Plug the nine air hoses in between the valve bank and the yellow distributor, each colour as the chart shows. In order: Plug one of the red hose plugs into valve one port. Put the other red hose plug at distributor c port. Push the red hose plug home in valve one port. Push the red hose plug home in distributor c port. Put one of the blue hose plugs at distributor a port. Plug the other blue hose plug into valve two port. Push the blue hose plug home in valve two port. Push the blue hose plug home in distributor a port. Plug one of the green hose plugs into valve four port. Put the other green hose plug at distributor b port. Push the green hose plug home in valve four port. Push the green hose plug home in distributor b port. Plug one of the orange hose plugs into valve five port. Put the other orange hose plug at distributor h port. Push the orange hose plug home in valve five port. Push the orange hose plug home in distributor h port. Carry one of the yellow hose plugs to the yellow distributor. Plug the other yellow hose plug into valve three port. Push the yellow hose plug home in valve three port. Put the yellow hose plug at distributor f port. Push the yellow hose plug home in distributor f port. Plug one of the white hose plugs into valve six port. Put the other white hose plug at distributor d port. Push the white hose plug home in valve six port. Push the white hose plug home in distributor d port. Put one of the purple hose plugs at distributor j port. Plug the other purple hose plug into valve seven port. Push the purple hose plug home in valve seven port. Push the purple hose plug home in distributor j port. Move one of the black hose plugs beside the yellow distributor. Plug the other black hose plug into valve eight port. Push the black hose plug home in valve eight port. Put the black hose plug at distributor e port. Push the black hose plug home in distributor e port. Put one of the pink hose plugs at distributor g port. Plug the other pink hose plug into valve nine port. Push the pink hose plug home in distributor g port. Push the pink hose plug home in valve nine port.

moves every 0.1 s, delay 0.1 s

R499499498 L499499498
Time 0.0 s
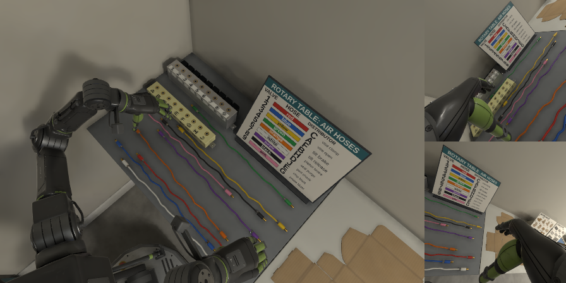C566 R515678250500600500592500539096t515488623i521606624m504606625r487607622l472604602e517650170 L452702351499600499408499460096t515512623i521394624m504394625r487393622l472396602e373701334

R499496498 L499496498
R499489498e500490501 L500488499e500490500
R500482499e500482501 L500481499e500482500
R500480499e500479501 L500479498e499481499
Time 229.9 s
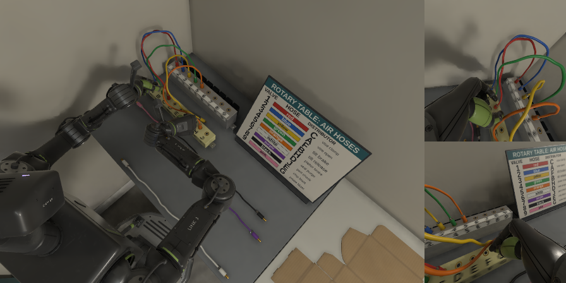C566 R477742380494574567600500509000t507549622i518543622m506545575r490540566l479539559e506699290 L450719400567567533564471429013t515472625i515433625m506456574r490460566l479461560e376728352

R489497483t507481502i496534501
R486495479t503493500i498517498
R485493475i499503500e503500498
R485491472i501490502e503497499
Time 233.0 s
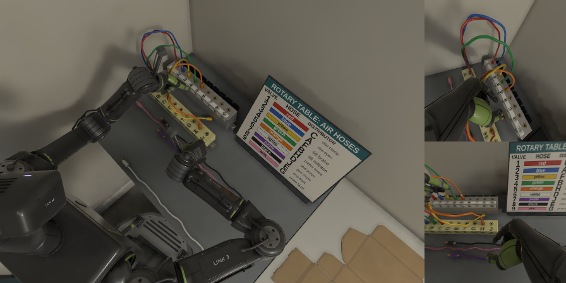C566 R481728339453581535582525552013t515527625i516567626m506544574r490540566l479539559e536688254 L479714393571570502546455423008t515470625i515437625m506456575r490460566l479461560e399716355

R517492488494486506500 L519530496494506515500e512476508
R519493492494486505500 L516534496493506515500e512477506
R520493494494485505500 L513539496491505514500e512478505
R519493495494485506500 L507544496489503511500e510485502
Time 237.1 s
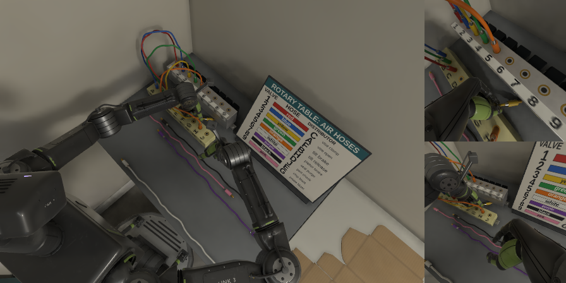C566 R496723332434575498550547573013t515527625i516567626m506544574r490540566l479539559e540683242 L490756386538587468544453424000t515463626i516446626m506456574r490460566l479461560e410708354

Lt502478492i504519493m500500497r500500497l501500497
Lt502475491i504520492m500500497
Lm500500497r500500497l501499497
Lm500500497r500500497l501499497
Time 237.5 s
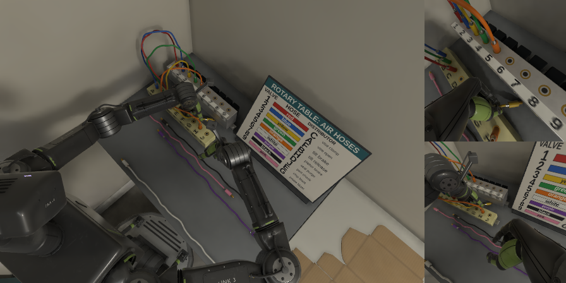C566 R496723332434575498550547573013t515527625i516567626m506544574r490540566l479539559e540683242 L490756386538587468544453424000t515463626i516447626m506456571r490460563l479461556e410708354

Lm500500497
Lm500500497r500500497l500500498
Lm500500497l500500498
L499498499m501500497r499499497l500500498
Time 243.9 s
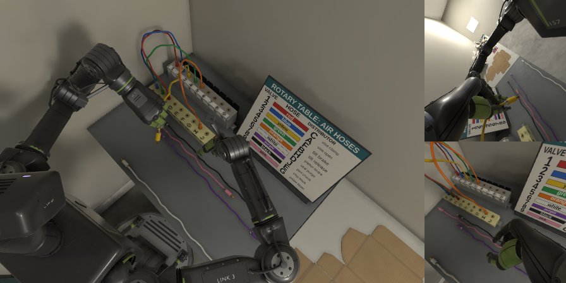C566 R494717335433574494547548574013t515527625i516567626m506544574r490540566l479539559e539681247 L466677337534594508440515579000t516462626i516446626m506455563r490457556l478459551e389690368

R491479509499496501500 L507508507499512487500
R490479509499496501500 L502511512498512488500
R490480509499496501500 L498514515497511488500
R488483510499497500500e494490518 L496515517497511488500
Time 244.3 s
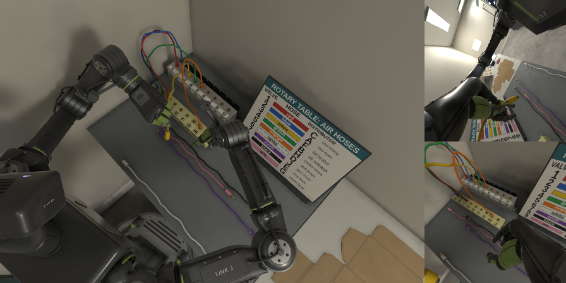C566 R490708339433573488541550576013t515527625i516567626m506544574r490540566l479539559e537677254 L468682341552585497459527587000t516462626i516446626m506455563r490457556l478459551e387702366

R484486510499497500500e493489519 L496514518497512488500
R481489509 L496515517497512489500
R481491509500498500500 L497515517497512489500
R480492509500497500500 L497515517497512489500
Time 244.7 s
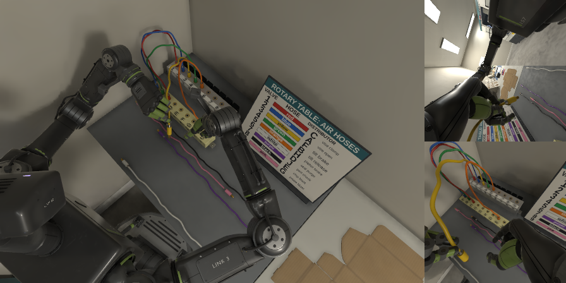C566 R482703344433573485538551577013t515527625i516567626m506544574r490540566l479539559e534673262 L467689349565574482482538591000t516462626i516446626m506455563r490457556l478459551e384711362

R481493509499498501500 L497515517497511489500
R484494507 L498512514498509491500
R489495504500499500500 L498508509499507494500
R494496501 L499503503499503497500
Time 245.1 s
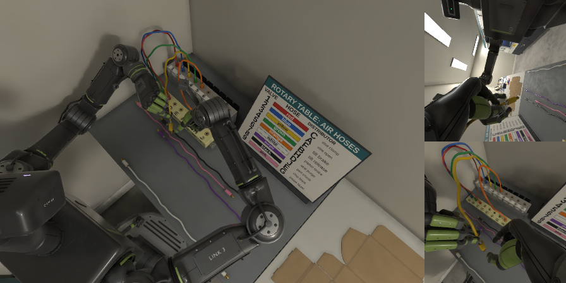C566 R476701347433572482536552577013t515527625i516567626m506544574r490540566l479539559e531672268 L466694355571563470501542591000t516462626i516446626m506455563r490457556l478459551e386715360

R498498499 L500500499500501499500
hold
hold
hold
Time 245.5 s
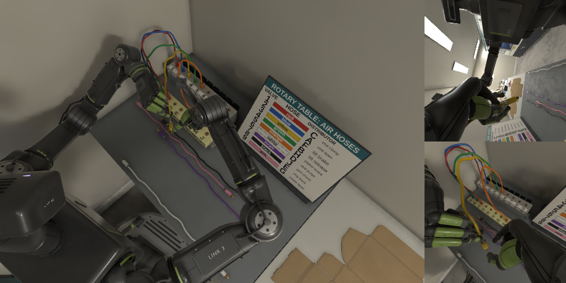C566 R475701347433572482536552577013t515527625i516567626m506544574r490540566l479539559e530672268 L466694355571563469502542591000t516462626i516446626m506455563r490457556l478459551e386715360

hold
R500499499
L500499499
hold
R500499498 L500499499
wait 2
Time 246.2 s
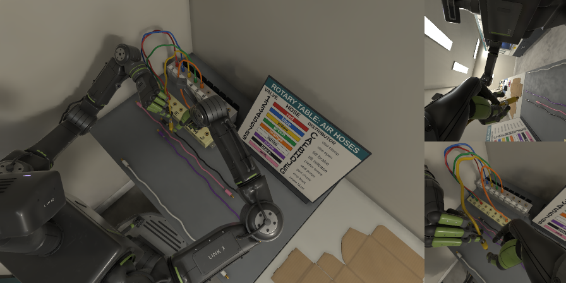C566 R476701347433572482536552577013t515527625i516567626m506544574r490540566l479539559e531672268 L467695355571563469502542591000t516462626i516446626m506455563r490457556l478459551e386715360

hold
R495501503499498498500t500503499i500496499
R490503507498497496500t500508498i500491498m500500497r500500498l500500498
R488503507t500501500i500499500m499500500r500499500l501500500
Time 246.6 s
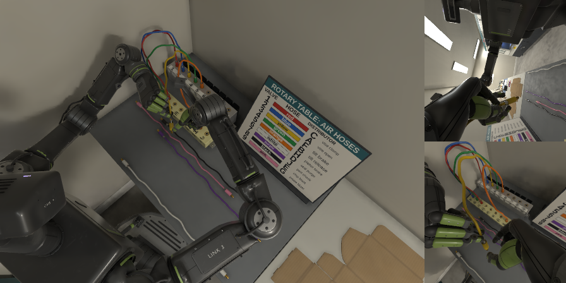C566 R474702349436574480535552577008t515530624i516563625m506544574r490540566l479539559e528671271 L467695355571563469502542591000t516462626i516446626m506455563r490457556l478459551e386715360

R488502504m500500501r500500501l500500501
R491501501r500500501
R495500500
hold
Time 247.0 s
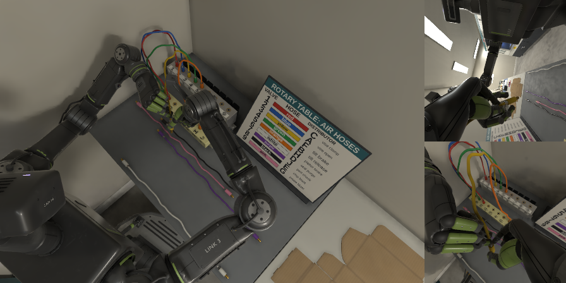C566 R470702350436574479536552577010t515529624i516564626m506544575r490540566l478539560e527671274 L466695355571563469502542591000t516462626i516446626m506455563r490457556l478459551e386715360

hold
Rt500506500i500495500
hold
Ri500494500
Rt500505500i501494500
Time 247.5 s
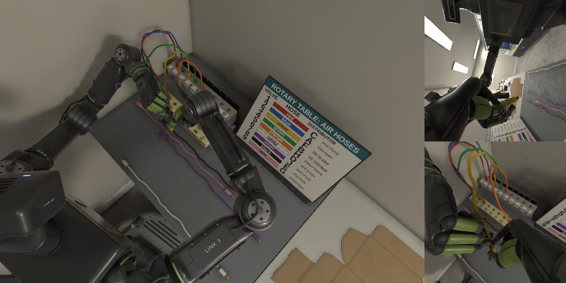C566 R470703350436574479536552577004t515533625i516561626m506544575r490540566l478539560e527671274 L467695355571563469502542591000t516462626i516446626m506455563r490457556l478459551e386715360

Rt500507498i501492498m500500499l501500499
Rt502522491i504479490m500500497r500500497l501500498
Rt504534482i506467481l501500497
Rt505537480i507465479m500500497r500500497
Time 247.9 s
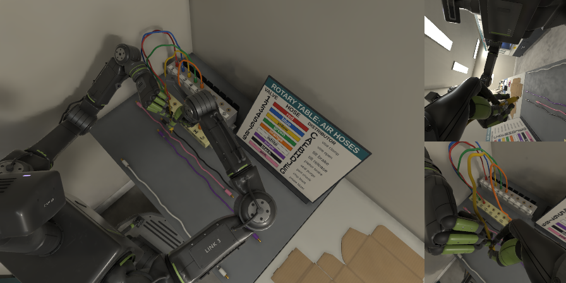C566 R470703350436574479536552577001t515535624i516558626m506544573r490540566l479539559e527671274 L467695355571563469502542591000t516462626i516446626m506455563r490457556l478459551e386715360

Rt505536481i506464479m500500497r500500497l501500497
Rm500500497r500500497
Rm500500497r500500497l500500498
Rm500500497r500500497l500500498
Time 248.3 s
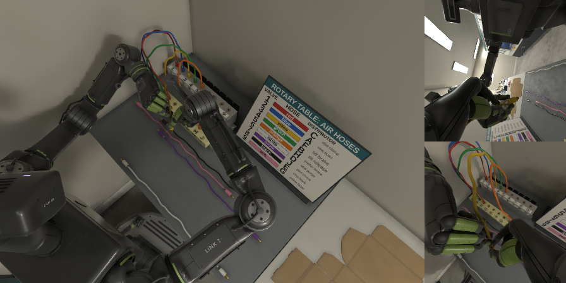C566 R470703350436574479536552577000t514536624i516558625m507544569r490540561l480539555e527671274 L467695355571563469502542591000t516462626i516446626m506455563r490457556l478459551e386715360

hold
Rt506535481m500500497r500501497l500501498
hold
Rm500500497
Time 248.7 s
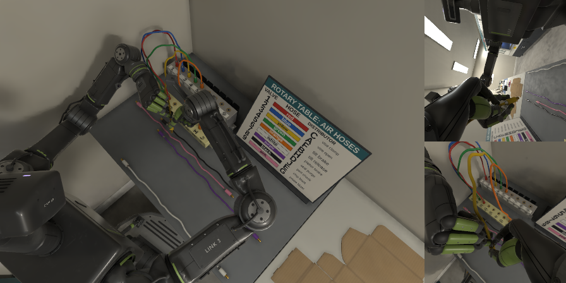C566 R470703350436574479536552577000t514536624i516558625m507544566r490540558l479540553e527671274 L467695355571563469502542591000t516462626i516446626m506455563r490457556l478459551e386715360

Rm500501498r499501499l500501499
Lt500487495i502512496r500500501
Lt499492497i501506498m500501503r500501502l500501501
Rm500500499r500502499l500501499 Lt499503498i499495499m500502507r500502506l501501503
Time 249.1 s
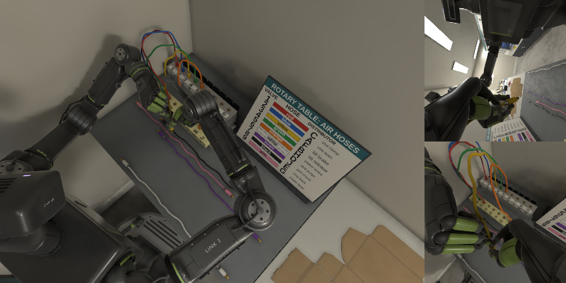C566 R470703350436574479536552577000t515537623i516558625m507545563r490541557l478541552e527671274 L467695355571563469502542591000t516462626i516447626m506455563r490457557l478459551e386715360

Lt499509498i499487500m500501507r500502508l501502507
Lt499510498i499484499m500500506l500501504
Lt499509499i499490499m500500505r500501504
Lt500504500m500500502r500500502l500500502
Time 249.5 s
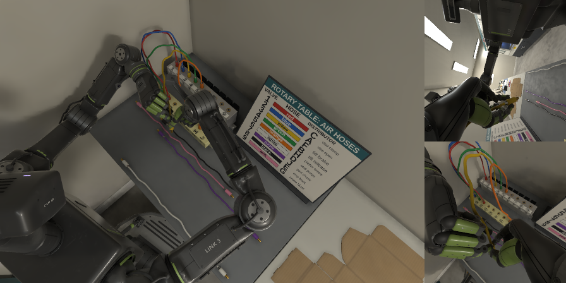C566 R470703350436574479536552577000t515537623i516558625m507545563r490543556l478542551e527671274 L467695355571563469502542591013t515472624i515433625m506456572r490460565l478461557e386715360

Rt507535482 Lt500501500i500501500m500500502r500500501
hold
Lt500499500l500500501
L499499499
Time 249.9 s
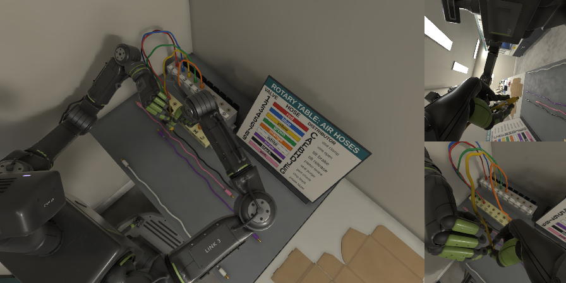C566 R470703350436574479536552577000t515536624i516558625m507545563r490543556l478542551e527671274 L467695355571563469502542591013t515473624i515433625m506457574r490460566l478461559e386715360

L497498499
L493497499
L487495499
L483495500500499499500
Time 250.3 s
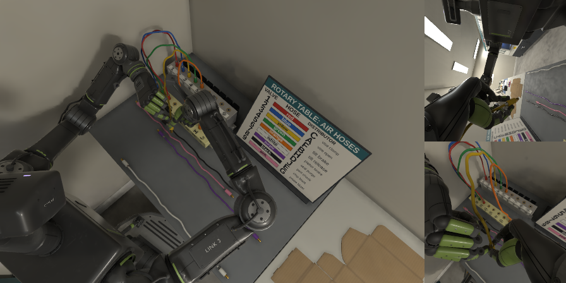C566 R470703350436574479536552577000t515536624i516558625m507545563r490543556l478542551e527671274 L464694355571563469502542591013t515473624i515433625m506457574r490460566l478461559e384715360

L487502502499497494500
L493510504497495488500
L496514505497494484500
L497514505497493484500
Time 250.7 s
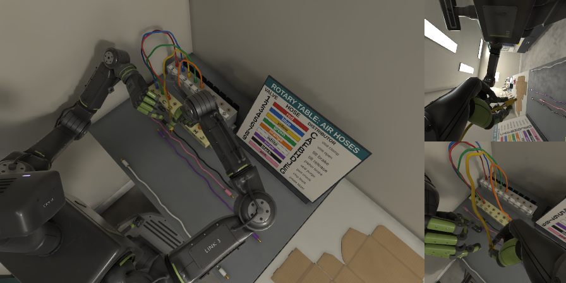C566 R470703350436574479536552577000t515536624i516558625m507545563r490543556l478542551e527671274 L460697357582550473503545589013t515473624i515433625m506457574r490460566l478461559e377724356

L498514504497493485500
L499514504497494485500
L498515504496493485500
L497515504495492486500
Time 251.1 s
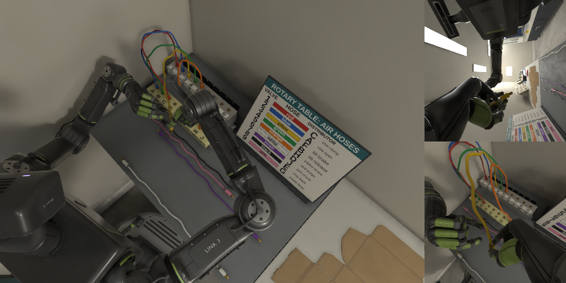C566 R470703350436574479536552577000t515536624i516558625m507545563r490543556l478542551e527671274 L459703360594527480504549587013t515473624i515433625m506457574r490460566l478461559e374735346

L495513503493490490500
R499500499501501499500 L494511501490489494500
R496501500503507497500 L492509500489488498500e484516476
R493503502505513496500 L491507500488488500500e482513477
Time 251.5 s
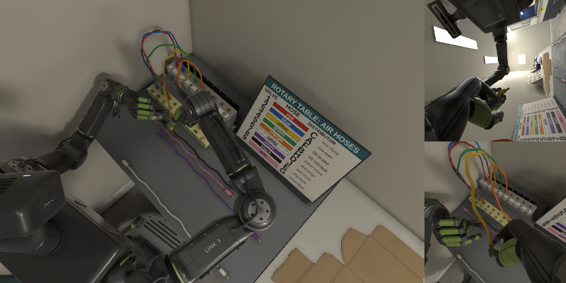C566 R469703351437576484540550577000t516536624i516558625m507545563r490543556l478542551e527671274 L457708362599516494495560580013t515473624i515433625m506457574r490460566l478461559e368744334

R491504504506515495500 L491506500488488501500
R491504504507515495500 L492506499488488502500
R491504504507515495500e497492503 L492505499488489503500
R491505504507516495500e495490505 L492505499487489503500
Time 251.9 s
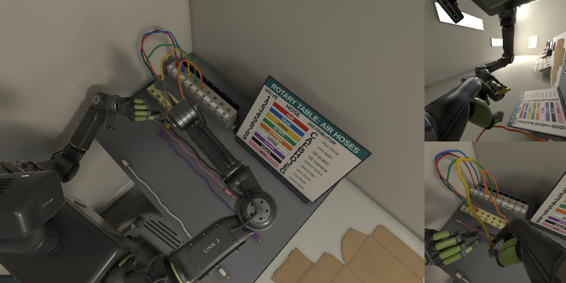C566 R466706354441581505560539569000t516536624i516558625m507545563r490543556l478542551e526668274 L453711363598519509480574565013t515473624i515433625m506457574r490460566l478461559e361749324

R490505504507516495500e493494509 L492504499487489503500
R490505504507515495500e491497512 L492504498488489503500
R493507506507515495500e490498513 L492505499488488503500
R496512507506516495500e488500515 L492506499487489503500
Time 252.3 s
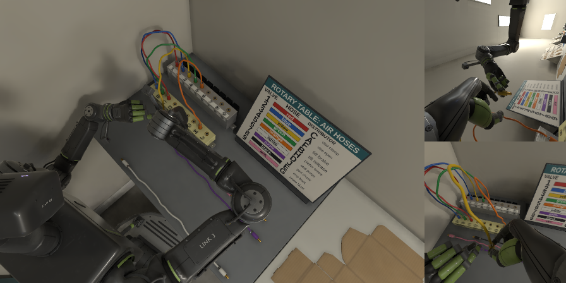C566 R462709357452583527578527556000t516536624i516558625m507545563r490543556l478542551e523666279 L449714364594527521466583544013t515473624i515433625m506457574r490460566l478461559e354751315

R498515508507516496500e488503515 L492504499488489503500
R500517508507516495500 L492504499488489503500
R502520509506516495500 L492504499488489503500
R503522510507515495500 L492504499488488503500
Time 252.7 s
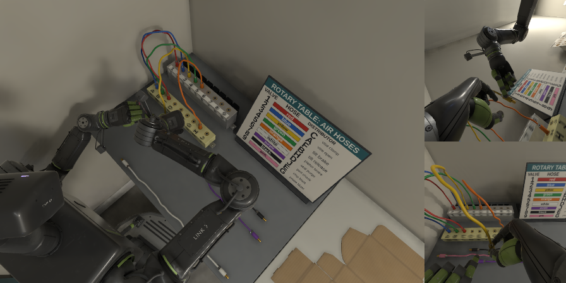C566 R462717362467583545591516538000t516536624i516558625m507545563r490543556l478542551e516668286 L446717364588536531457588521013t515473624i515433625m506457574r490460566l478461559e347750307

R503522511507515495500 L493504499488488503500
R503522511507516495500e481522518 L493503499488489503500e491496495
R505523512507516495500e481533516 L493503499488490502500e494500489
R509526513507515495500e483540511 L493503498488489502500
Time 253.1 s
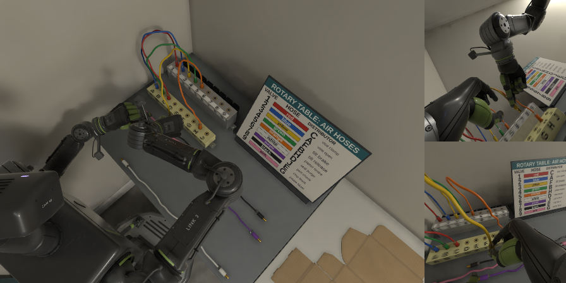C566 R465727369486579560598506516000t516536624i516558625m507545563r490543556l478542551e508679293 L442719365580547537451587496013t515473624i515433625m506457574r490460566l478461559e341750303

R517528517506513496500e486540505 L494503499488489503500e518510475
R525529519505510497500e490541499 L494503500488489503500e523509477
R524523517503507498500e493535496 L495503500490491503500e520507482
R517517512502504499500e494525497 L496502499493494502500e513504489
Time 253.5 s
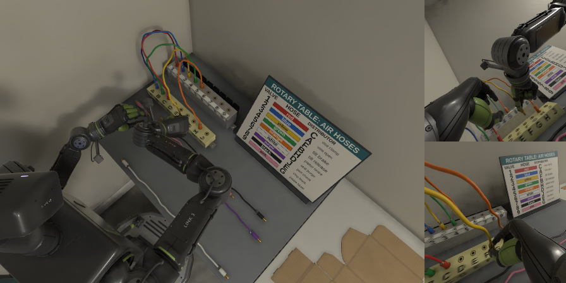C566 R474740377499575566600500501000t516536624i516558625m507545563r490543556l478542551e503696294 L439722365572557540450582472013t515473624i515433625m506457574r490460566l478461559e350753293

R509508505501502499500e497512498 L497500499496497501500e506502495
hold
R500498499
hold
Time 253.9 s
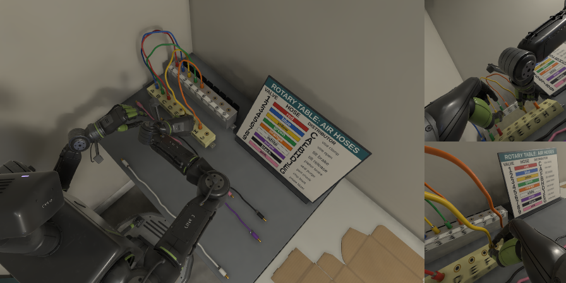C566 R476742379501575567600499499000t516536624i516558625m507545563r490543556l478542551e502699293 L438722365570559540451581468013t515473624i515433625m506457574r490460566l478461559e351754291

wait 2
L501499498
L501499498
hold
R501499498
hold
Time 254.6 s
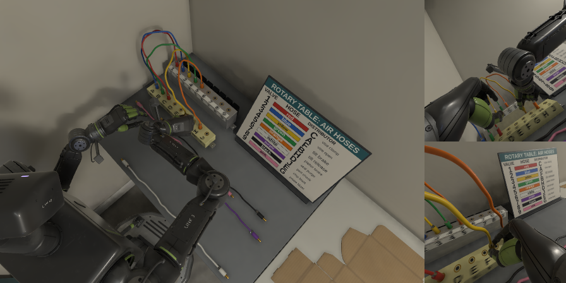C566 R476742379501575567600499499000t516536624i516558625m507545563r490543556l478542551e503699293 L438722365570559540450581468013t515473624i515433625m506457574r490460566l478461559e352754291

hold
R500499500
R500502505501500500500
R499505510
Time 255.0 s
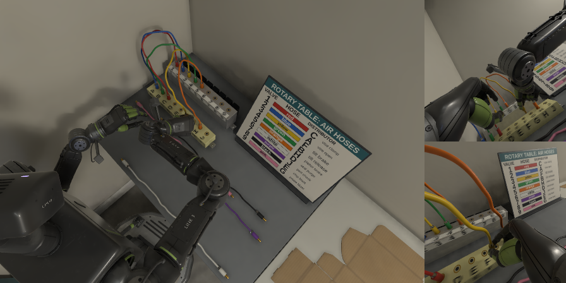C566 R477742380501574567600499499000t516536624i516558625m507545563r490543556l478542551e503699293 L438722365570559540450581468013t515473624i515433625m506457574r490460566l478461559e352754291

R499506512501500499500
R499506512e489506504
R500504508t504536481i507463479e491509502
R500501504e494509500
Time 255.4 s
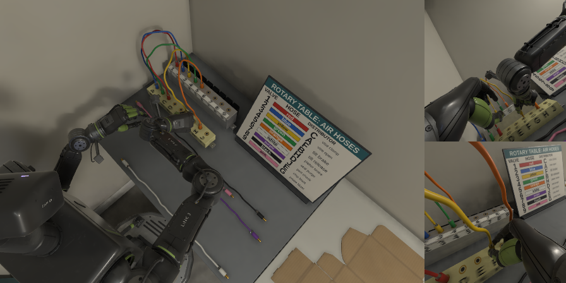C566 R476745386502574567600498499000t515536624i516558625m507545563r490543556l478542551e497702295 L438722365570559540450581468013t515473624i515433625m506457574r490460566l478461559e352754291

hold
hold
hold
hold
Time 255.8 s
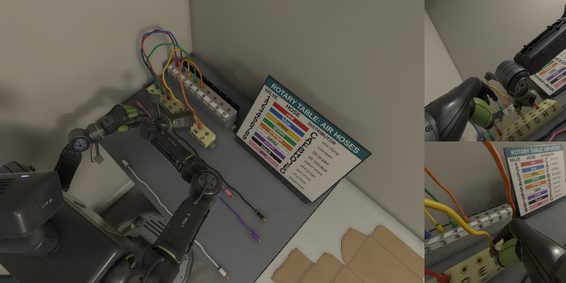C566 R476746386502574568600498499000t512537623i516559626m507545563r490543556l478542551e497703295 L438722365570559540450581468013t515473624i515433625m506457574r490460566l478461559e352754291

hold
hold
hold
hold
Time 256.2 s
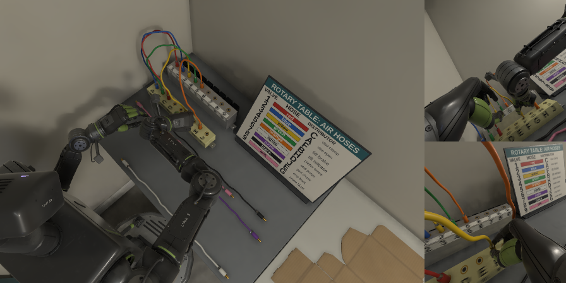C566 R476746386502574568600498499000t510537623i517558626m507545563r490543556l478542551e497703295 L438722365570559540450581468013t515473624i515433625m506457574r490460566l478461559e352754291

hold
hold
hold
hold
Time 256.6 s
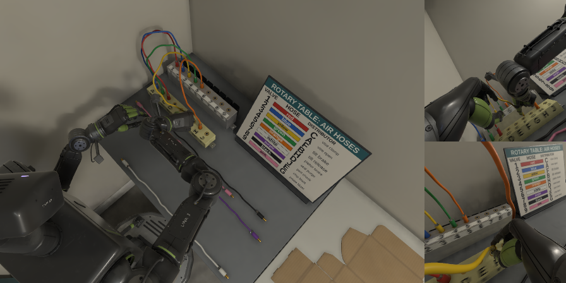C566 R476746386502574568600498499000t502539621i518555625m507545563r490543556l478542551e497703295 L438722365570559540450581468013t515473624i515433625m506457574r490460566l478461559e352754291

R501498499500500507500t518534484
R501497500499500514500t514519490i504485489
R502497499498500515500t509513494i501495498
R501497499499500512500t506484510i496521513m499498512r500497510l501497509
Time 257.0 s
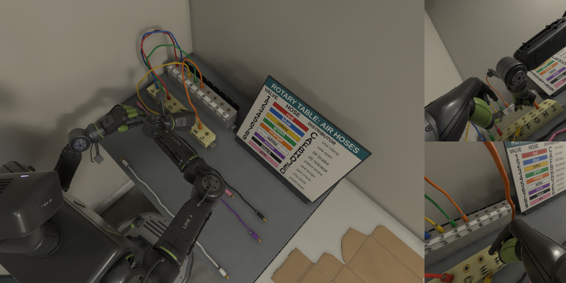C566 R476745386490574566599514499000t509557615i521532614m507546562r490543556l478542551e500704293 L438722365570559540450581468013t515473624i515433625m506457574r490460566l478461559e352754291

R501498499500500506500i496520512
Ri497515508
Rt506491504i498509504
Rt506495504
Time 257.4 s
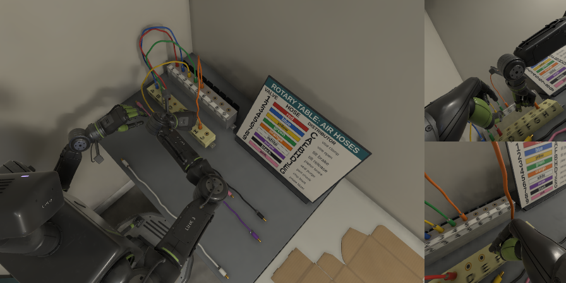C566 R476745386486574566598519499000t508551620i519540621m506544574r490540566l479539560e501704292 L438722365570559540451581468013t515473624i515433625m506457574r490460566l478461559e352754291

Rt507495504i499508503
hold
Rt508497503i499507503
hold
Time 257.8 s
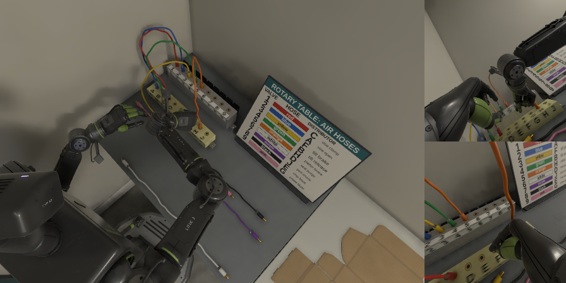C566 R476745386486574566598519499000t508550622i519542622m506545574r490540566l479539560e501704292 L438722365570559540450581468013t515473624i515433625m506457574r490460566l478461559e352754291

Rt508503499i499502501l500500499
Rt510520491i503486493m501499498r500500498l500500498
Rt512533482i506474483m501500497r500500497l501500497
Rt512532482i506474482m500500497r500500497
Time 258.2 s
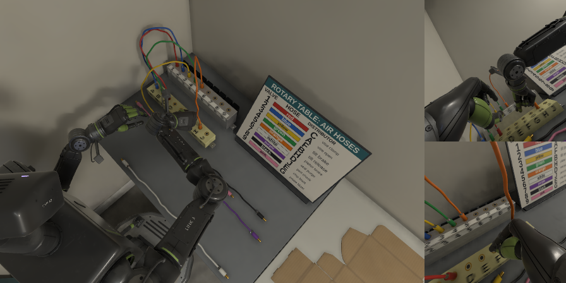C566 R476745386486574566598519499000t508553621i519539621m506546573r490540564l479539558e501704292 L438722365570559540450581468013t515473624i515433625m506457574r490460566l478461559e352754291

Rt512531482m500500497r500500497l501501497
Rm500500497r500500497
Rr500500497l500500498
Rt513528484m500500497r500500497l500500498
